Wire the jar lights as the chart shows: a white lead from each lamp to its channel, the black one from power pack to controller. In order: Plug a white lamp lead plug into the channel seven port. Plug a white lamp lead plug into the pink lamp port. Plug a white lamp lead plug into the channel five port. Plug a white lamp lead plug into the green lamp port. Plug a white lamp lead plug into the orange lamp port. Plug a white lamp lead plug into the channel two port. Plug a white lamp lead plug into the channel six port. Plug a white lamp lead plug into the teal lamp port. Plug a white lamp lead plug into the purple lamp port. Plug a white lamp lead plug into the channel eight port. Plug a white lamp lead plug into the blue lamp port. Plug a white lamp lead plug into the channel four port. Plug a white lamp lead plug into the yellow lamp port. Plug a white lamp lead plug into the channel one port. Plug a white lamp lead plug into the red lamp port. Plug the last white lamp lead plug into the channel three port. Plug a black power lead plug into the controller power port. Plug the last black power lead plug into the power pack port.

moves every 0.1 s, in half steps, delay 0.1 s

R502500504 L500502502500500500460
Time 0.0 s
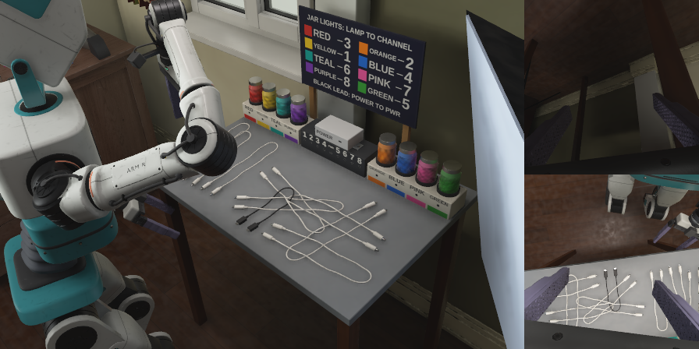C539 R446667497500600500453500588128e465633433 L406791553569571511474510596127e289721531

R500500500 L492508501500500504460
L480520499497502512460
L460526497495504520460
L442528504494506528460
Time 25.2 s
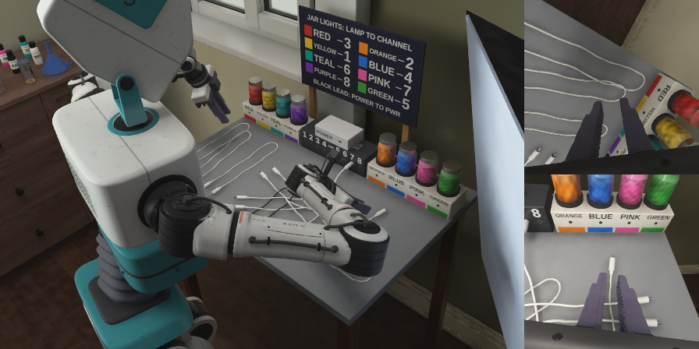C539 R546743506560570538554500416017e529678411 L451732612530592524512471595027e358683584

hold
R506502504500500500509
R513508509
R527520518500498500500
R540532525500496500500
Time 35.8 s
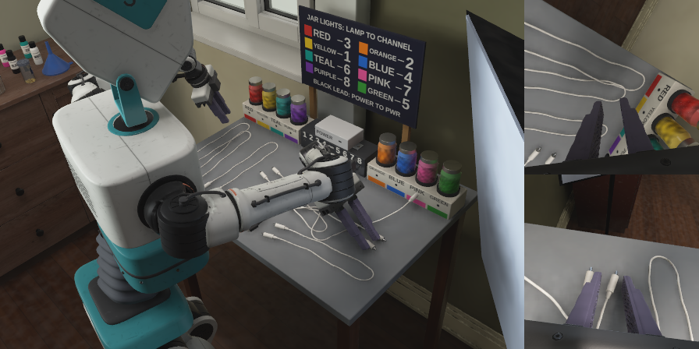C539 R548755485549571449428500431032e520672453 L451732612531592524512471595027e358684584

R500504502500500500500
hold
hold
R500504500500500500468
hold
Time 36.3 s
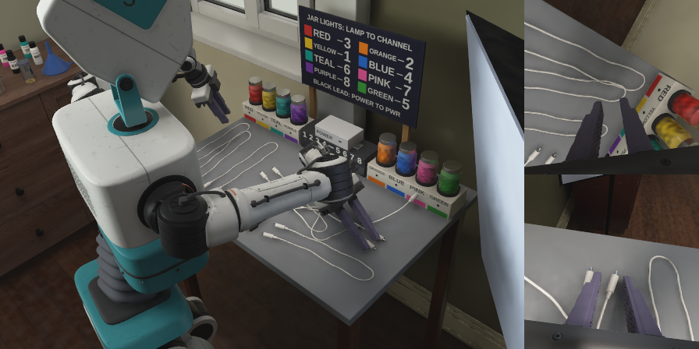C539 R548755485549571449428500431032e519673453 L451732612531592524512471595027e358684584

hold
hold
hold
hold
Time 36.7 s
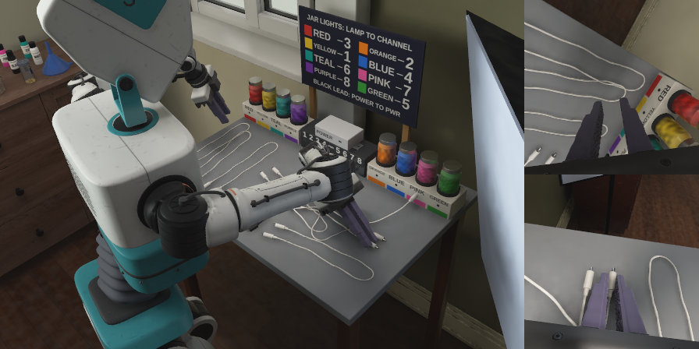C539 R548755485549571449428500431011e519673453 L451732612531592524512471595027e358684584

R500502500
R500494500
R500484500
R500462500
R500446504502498500500
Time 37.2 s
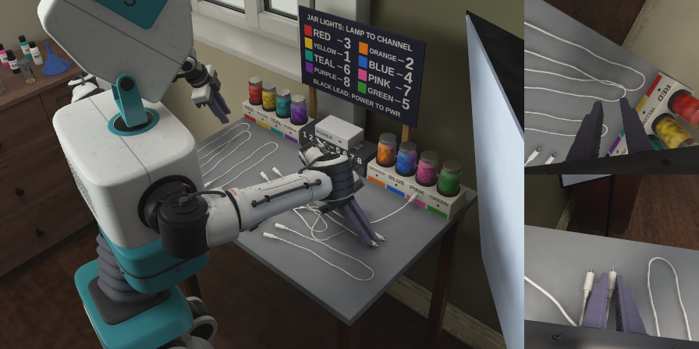C539 R548751485549571449428500431011e520670452 L451732612530592524512471595027e358684584

R497450520502488504500
R493460542501478508500
R486466575505460512500
R480470603507444517500e493466516
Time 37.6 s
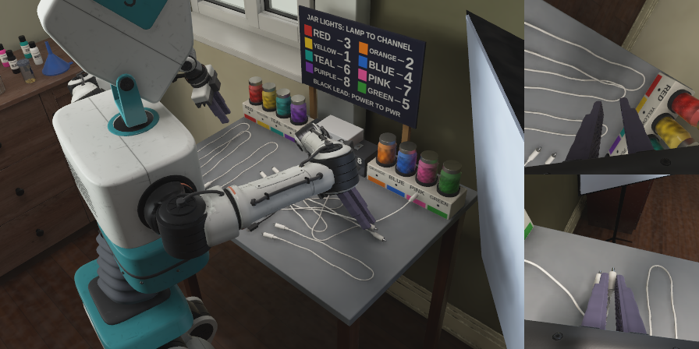C539 R546742495553575460442498419011e521663452 L451732612530592524512471595027e358684584

R475472620509434515500e488462521
R475476626509428511500
R472482630508424507500
R472488632508424503500
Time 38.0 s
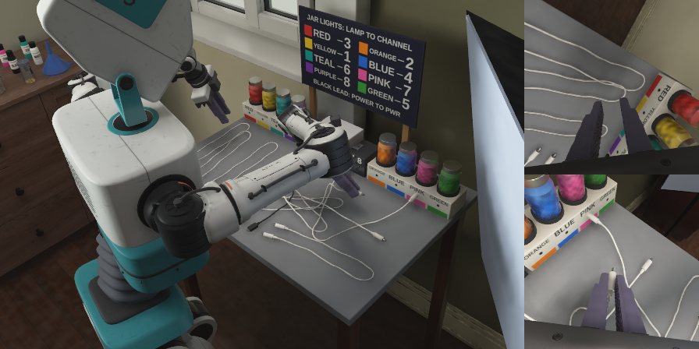C539 R540737522558581494492499400011e518657457 L451732612530592524512471595027e358683584

R472498632508426497500
R472504630509426491500
R471512626507428484500e482508525
R471518616507434482500
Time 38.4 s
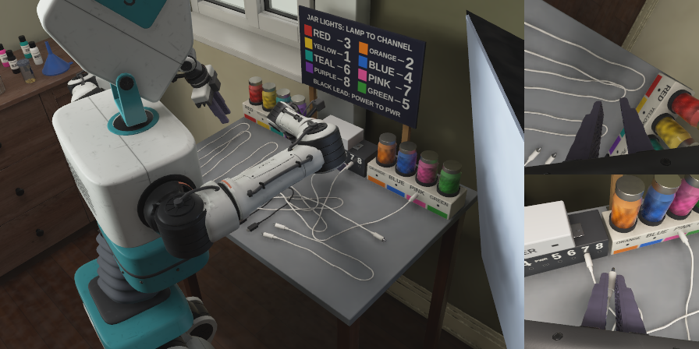C539 R534737551556577530546502411011e514659462 L451732612530592524512471595027e358683584

R477528591507450484500
R485540561507466488500
R494544534504480494500
R501542514
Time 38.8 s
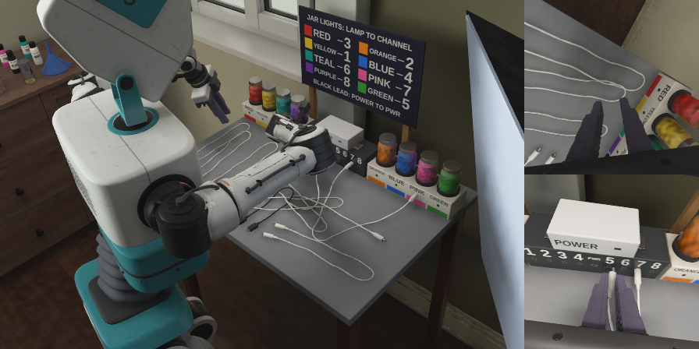C539 R530744566551571548569500428011e511665466 L451732612530592524512471595027e358683584

R506530504
R508514505
R506504504
R504502502
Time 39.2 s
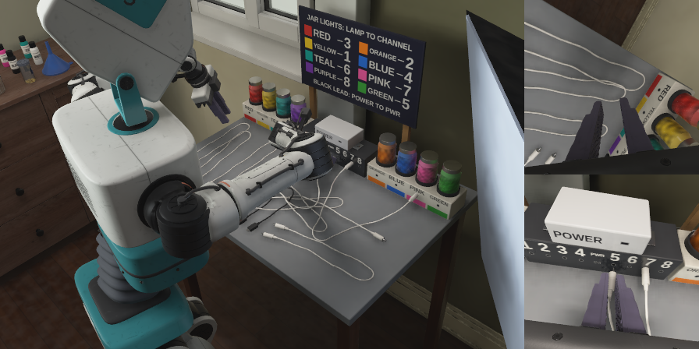C539 R531748567551571549569500428011e510668467 L451732612530592524512471595027e358683584

hold
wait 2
R502500502500498500500
R504500504500496500500
R508500505
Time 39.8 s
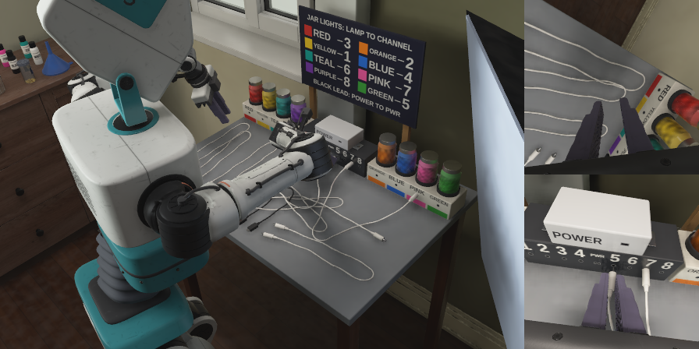C539 R531749567550571549570500429011e510669467 L451732612530592524512471595027e358683584

R510500505
R510498507
R515494509500500498500
R523490514502500496500
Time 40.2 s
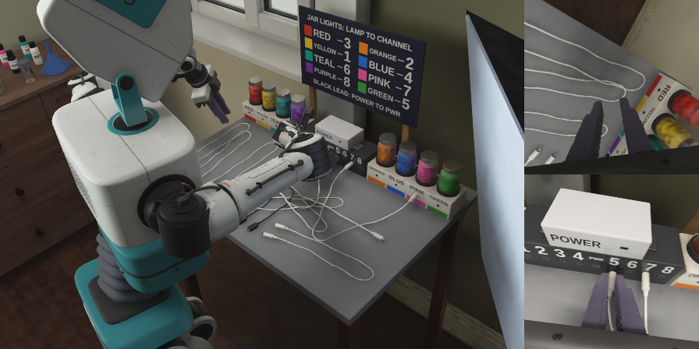C539 R532749568549572549571500429011e509669467 L451732612530592524512471595027e358683584

R525490514504502494500
R525488514
R523490510
hold
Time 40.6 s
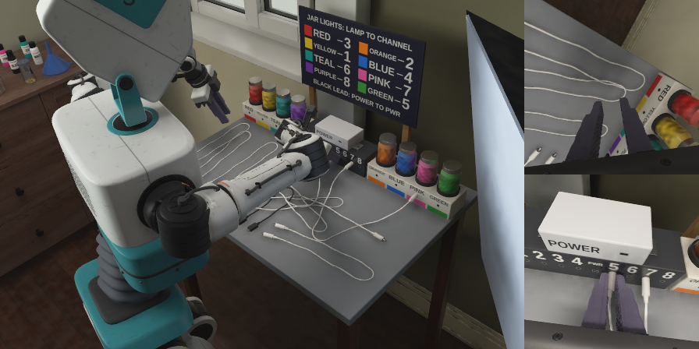C539 R534749570550572549570500429011e508670468 L451732612531592524512471595027e358683584

R520490507
R512492505502500496500
R506496502502500498500
R500498500502500498500
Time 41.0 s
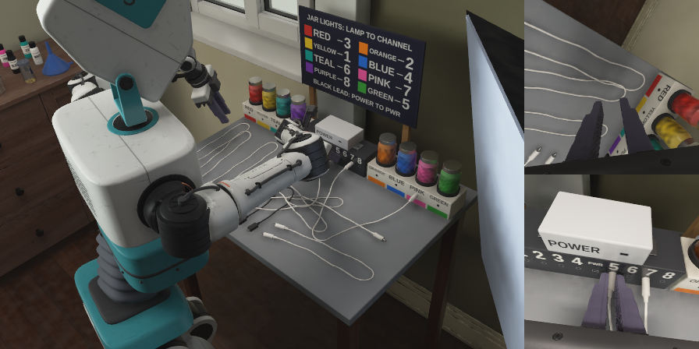C539 R534749569549572549571500429011e508670468 L451732612530592524512471595027e358683584

R496500498
R494500498500500500500
hold
hold
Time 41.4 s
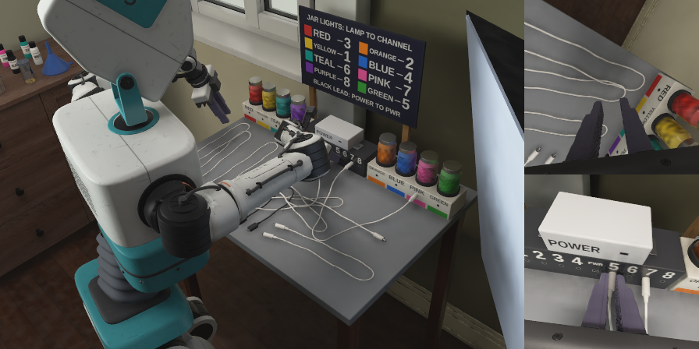C539 R534749569550571549571500429011e509670468 L451732612530592524512471595027e358683584

R494500498500500502510
R494500498500500502506
hold
hold
hold
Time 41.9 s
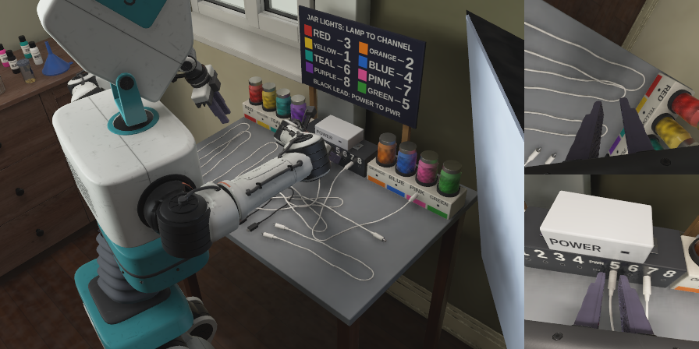C539 R533749569549572549571500429021e509670468 L451732612530592524512471595027e358683584

hold
R500498498
R498494496
R493488491
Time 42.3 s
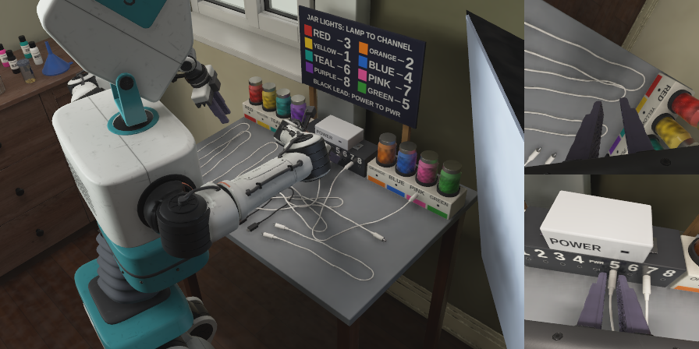C539 R533748569549572549571500429017e509669467 L451732612530592524512471595027e358683584

R483476485
R478466476
R483468465498508504500e515462485
R491476455495520508500
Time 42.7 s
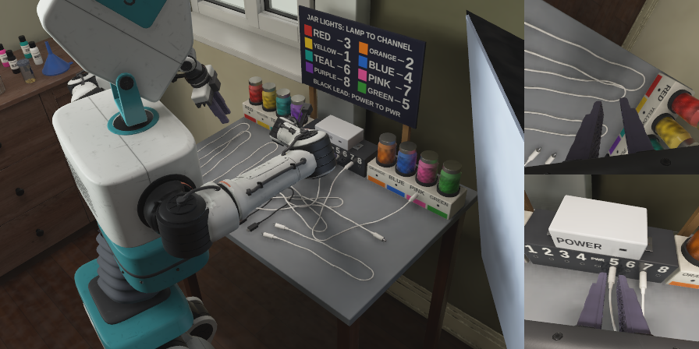C539 R530744566549571550571500429017e512665465 L451732612531592524512471595027e358683584

R509486436493542512500
R522492417493560518500
R528494398493576518500
R531496384491586513500
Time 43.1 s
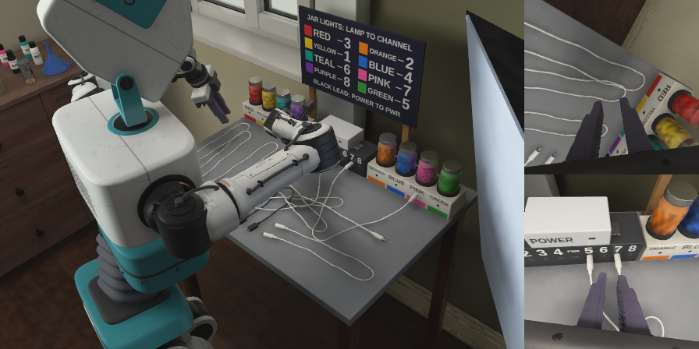C539 R532739549555579527541503409017e514660463 L451732612531592524512471595027e358683584

R529502380492592505500
R529508378490592499500e491512513
R527512380491590491500e489518513
R524512385491586485500e489528515
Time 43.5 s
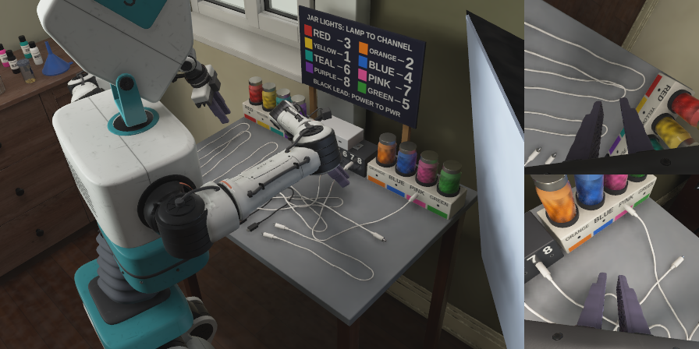C539 R539740523557581484475498403017e513663464 L451733612530592524512471595027e358684584

R519514403489572483500
R514512425491556483500
R507508454493534487500
R504504478497516492500
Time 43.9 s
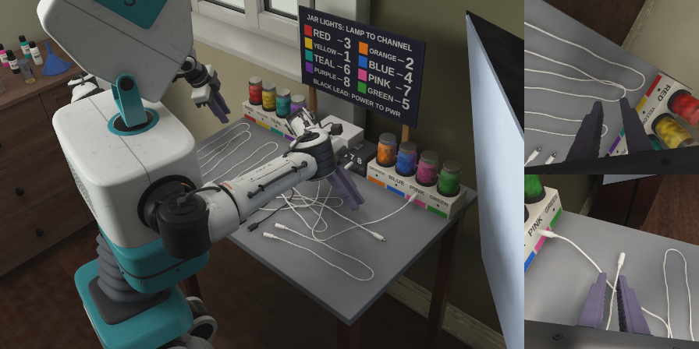C539 R543742504550572453432500427017e511669466 L451732612530592524512471595027e358684584

R501500492498506496500
hold
R500500500
hold
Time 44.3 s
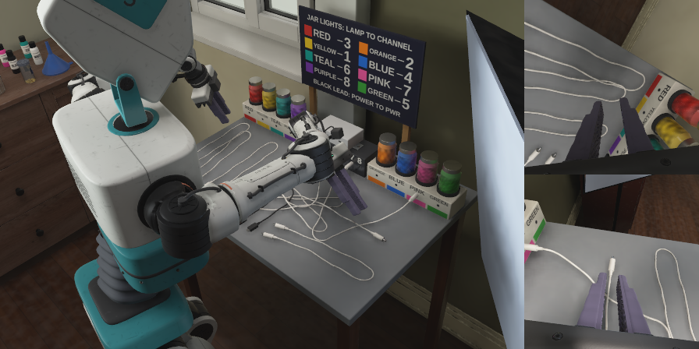C539 R543743502550570449428500430017e511669466 L451732612530592524512471595027e358684584

R502502500500500500509
R504504496
R511508489
R522520476
R533532466500502502500
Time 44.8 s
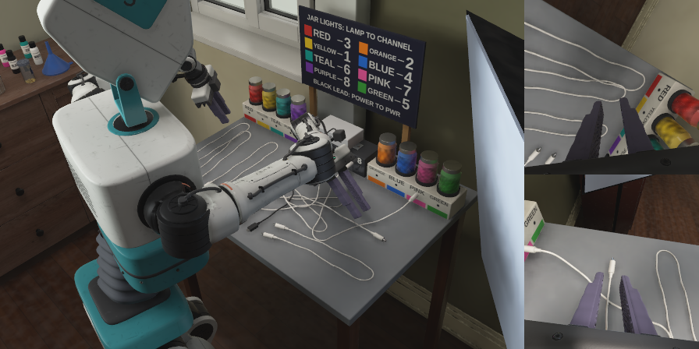C539 R545744501550570449428501430026e511669465 L451732612531592524512471595027e358684584

R539540461
R537542463
R524536474
R513526485500500500500
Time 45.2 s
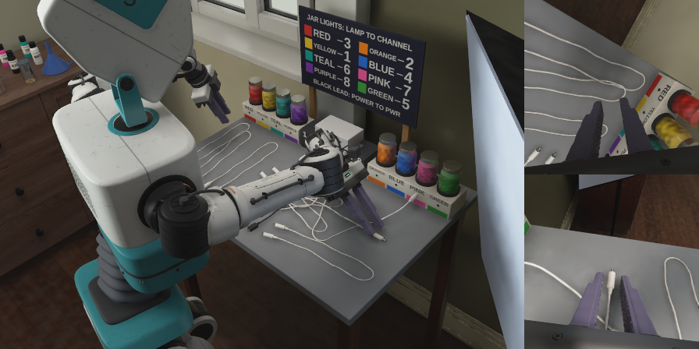C539 R553754492549571449428500431026e515674459 L451732612530592524512471595027e358684584

R506516494
R502508498
hold
hold
R500502500500500500474
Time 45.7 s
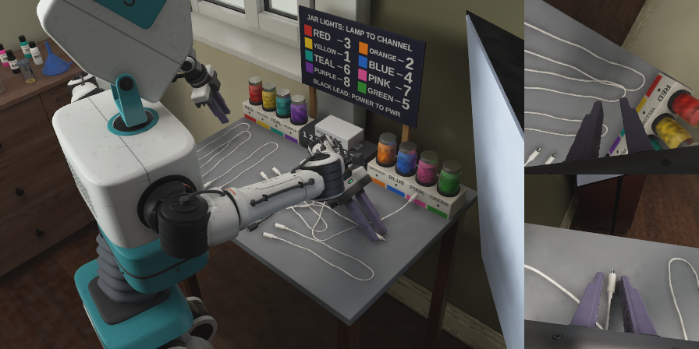C539 R554755491549571449428500431025e515676459 L451732612530592524512471595027e358684584

hold
hold
hold
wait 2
R500498498
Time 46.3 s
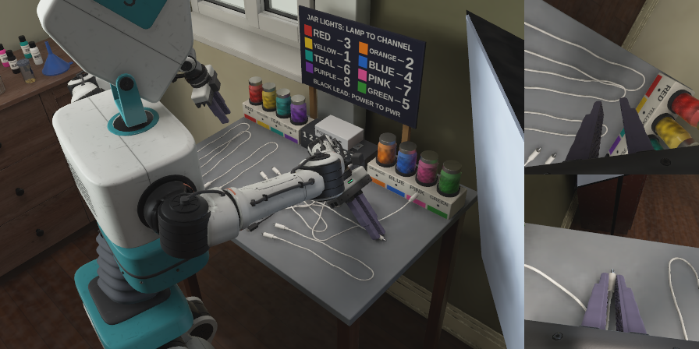C539 R554755492549571449428500431011e515676459 L451732612530592524512471595027e358684584

R500492498
R500474500e506478496
R500452502e508462497
R506446502502494504500
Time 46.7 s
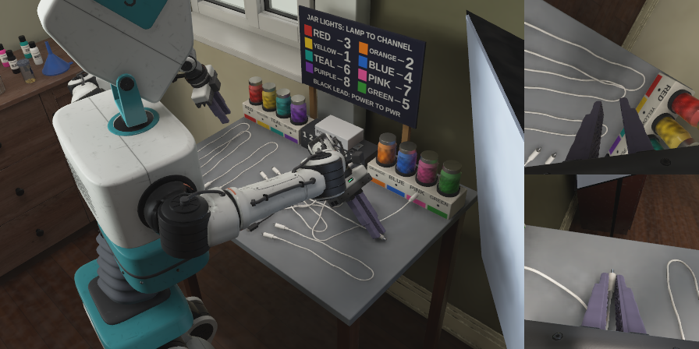C539 R554752491549571449428500431011e517671458 L451732612530592524512471595027e358683584

R516456503503482508500
R533466508505464512500
R551472516507442517500
R563474519509424517500
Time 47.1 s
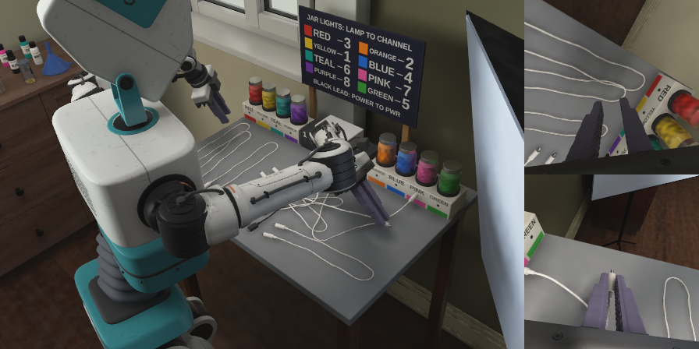C539 R560742493553576462444497417011e524662447 L451732612531592524512471595027e358683584

R570478523509412513500
R572484525510406507500e527468384
R570490525508404499500e517480385
R566496525509408491500e508498392
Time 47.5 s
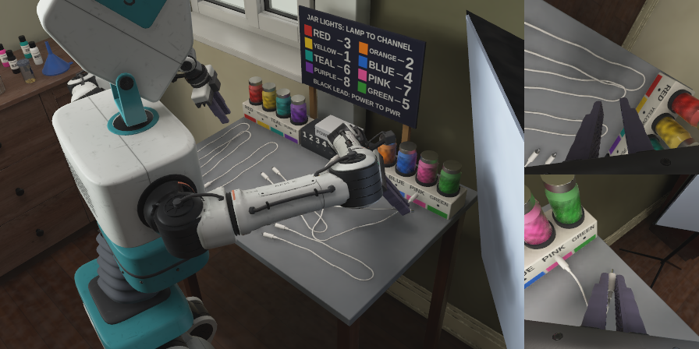C539 R575738498558581505508500400011e530655423 L451733612531592524512471595027e358684584

R564506523509414483500e502512412
R553518520509428481500
R537532513507450484500
R524542506505472488500
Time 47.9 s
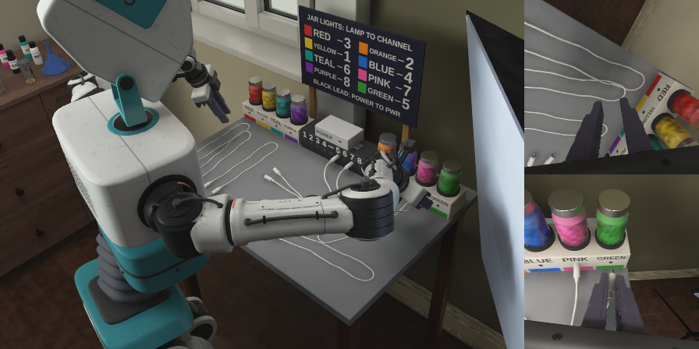C539 R587740503553573543562501422011e530659409 L451732612531592524512471595027e358683584

R512542505502488494500
R506534504500496498500
R508518507
R508506505
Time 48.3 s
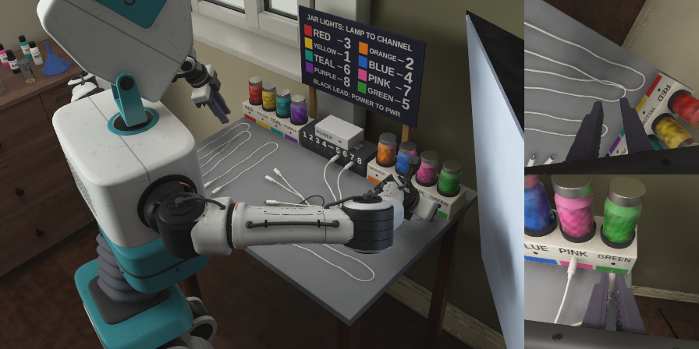C539 R589748505551571549569500428011e531664411 L451732612530592524512471595027e358683584

R504502502
R502500502
hold
hold
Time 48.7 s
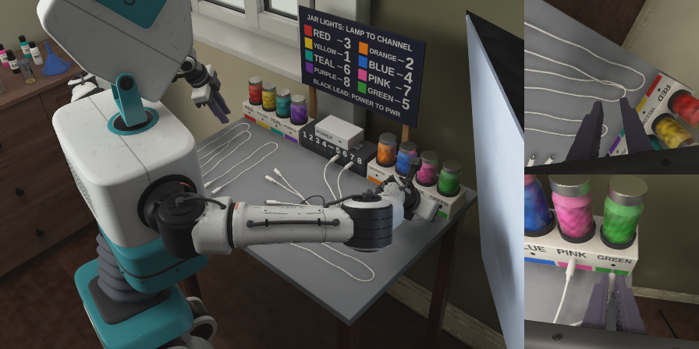C539 R590748505551571549569500428011e531664412 L451732612530592524512471595027e358683584

R504502502500498500500
R508502507
R510500507
R508498507
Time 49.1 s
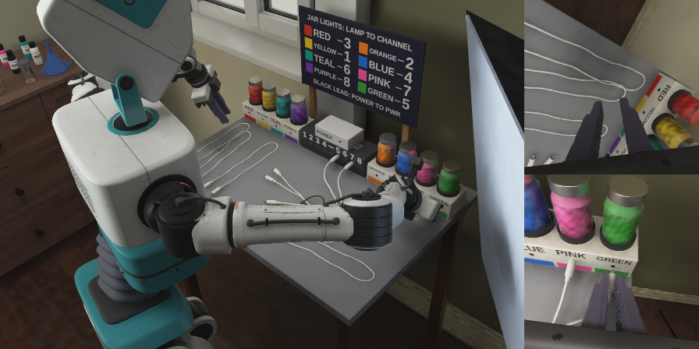C539 R591749506551571549570500428011e531664413 L451732612530592524512471595027e358683584

R509496509
R511494511502498498500
R515492513
R517490517504500496500
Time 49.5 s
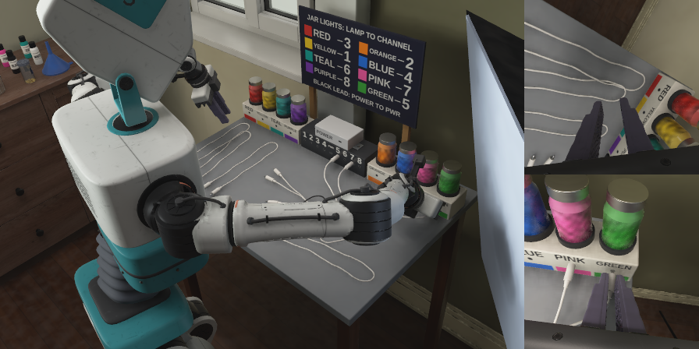C539 R592749507550571550571500429011e531663415 L451732612531592524512471595027e358683584

R517490515
R517490515
hold
hold
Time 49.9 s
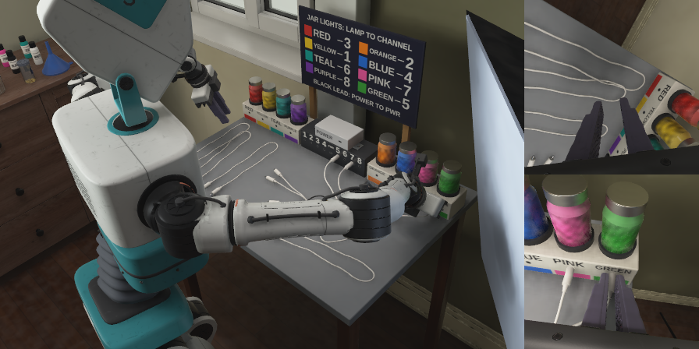C539 R593749508550571550570500429011e531663417 L451732612531592524512471595027e358683584

R508494507502500496500
R504496502502500498500
R500500500
R498502498500500500500
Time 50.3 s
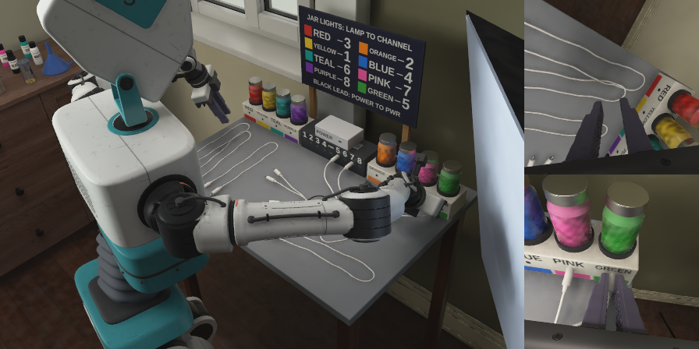C539 R593749508550571550570500429011e531663416 L451732612530592524512471595027e358683584

hold
R498502498
hold
hold
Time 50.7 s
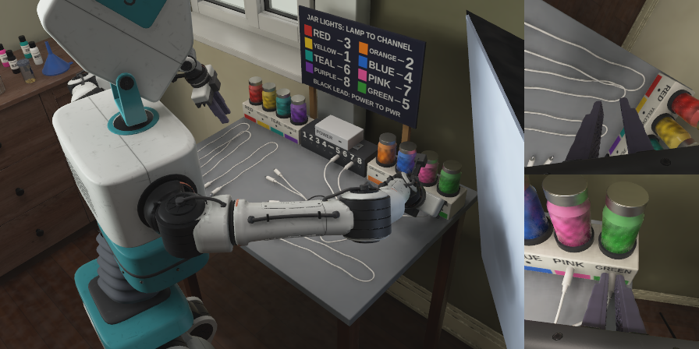C539 R593749508550571550570500429011e531663416 L451732612530592524512471595027e358683584

R498502498500500500510
R498502496500500500506
hold
hold
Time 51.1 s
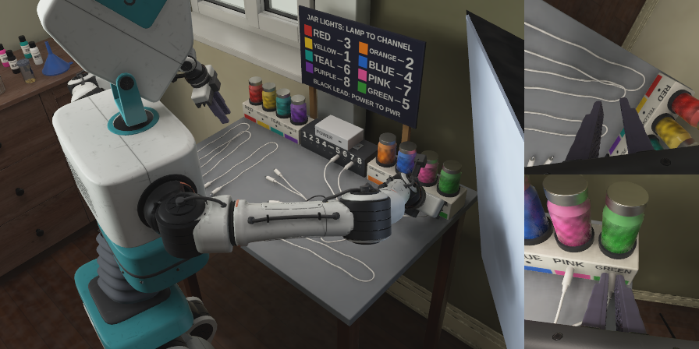C539 R593749508551570550570500429014e531664416 L451732612530592524512471595027e358683584

hold
hold
R498496500
R494492496
R487482487
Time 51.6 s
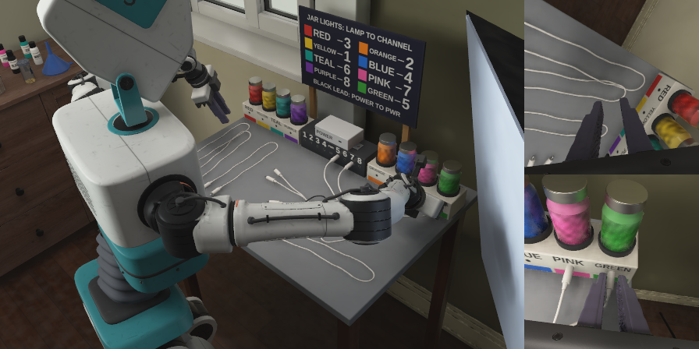C539 R593749508550571550570500429017e531663415 L451732612530592524512471595027e358683584

R476468478
R470460470
R471462464498502502500
R467460451498504502500
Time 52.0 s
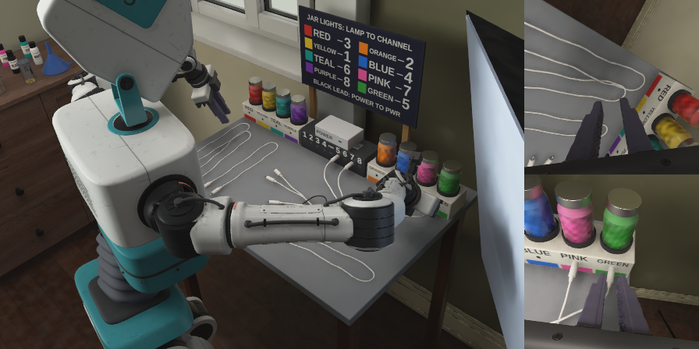C539 R588741502551571550570500428017e530658405 L451732612531592524512471595027e358683584

R459454435498508504500
R452448418498510504500
R447448408498510504500
R445450402496512506500
